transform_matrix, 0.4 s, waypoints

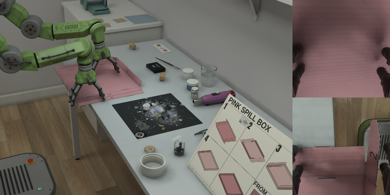R 400 -218 772, 0 0 -100, -100 1 0, 126, tips 18 -74 147, 18 74 147, -18 74 147, -18 -74 146. L 569 11 774, 13 -1 -99, 99 -2 13, 125, tips 19 71 147, 18 -71 146, -18 -71 147, -18 70 147. Base. Camera -48 -1785 1651, 38 79 -48, 90 -43 1
right matrix: -0.012 -1.000 -0.004 0.400 -1.000 0.012 0.004 -0.218 -0.004 0.004 -1.000 0.772; gripper: 0.126; thumb: 0.018 -0.074 0.147; index: 0.018 0.074 0.147; middle: -0.018 0.074 0.147; ring: -0.018 -0.074 0.146
left matrix: 0.020 0.991 0.134 0.569 1.000 -0.019 -0.007 0.011 -0.005 0.134 -0.991 0.774; gripper: 0.125; thumb: 0.019 0.071 0.147; index: 0.018 -0.071 0.146; middle: -0.018 -0.071 0.147; ring: -0.018 0.070 0.147
base: 0.000 0.000 0.000

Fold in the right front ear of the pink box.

right matrix: -0.012 -1.000 -0.001 0.438 -1.000 0.012 0.004 -0.217 -0.004 0.001 -1.000 0.770; thumb: 0.018 -0.073 0.146
left matrix: 0.016 0.985 0.172 0.565 1.000 -0.016 -0.003 0.013 -0.001 0.172 -0.985 0.760; gripper: 0.110; index: 0.018 -0.067 0.148; middle: -0.018 -0.070 0.147; ring: -0.018 0.071 0.147
